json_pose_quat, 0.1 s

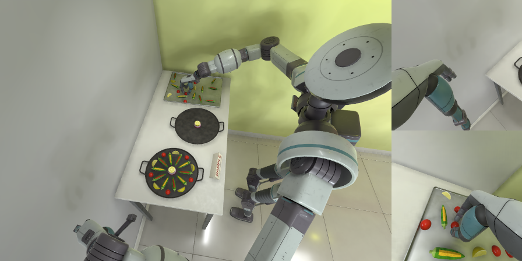R 782 -378 885, 2 12 -99, 100 -5 2, 8, tips 21 37 153, 24 77 155, 9 54 91. L 638 659 1150, 0 0 -100, -100 0 0, 119, tips 21 13 152, 30 -130 154, 6 -130 154. Base. Camera 333 611 1925, 19 -54 -82, -93 -37 3
{"right": {"position": [0.782, -0.378, 0.885], "rotation": [0.035, -0.724, -0.687, -0.050], "gripper": 0.008, "thumb": [0.021, 0.037, 0.153], "index": [0.024, 0.077, 0.155], "middle": [0.009, 0.054, 0.091]}, "left": {"position": [0.638, 0.659, 1.150], "rotation": [0.001, -0.707, 0.707, 0.000], "gripper": 0.119, "thumb": [0.021, 0.013, 0.152], "index": [0.030, -0.130, 0.154], "middle": [0.006, -0.130, 0.154]}, "base": [0.000, 0.000, 0.000]}

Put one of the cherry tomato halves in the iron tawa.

{"right": {"position": [0.783, -0.378, 0.888], "rotation": [0.034, -0.724, -0.687, -0.051], "gripper": 0.000, "thumb": [0.021, 0.043, 0.151], "index": [0.024, 0.074, 0.154], "middle": [0.009, 0.054, 0.087]}}
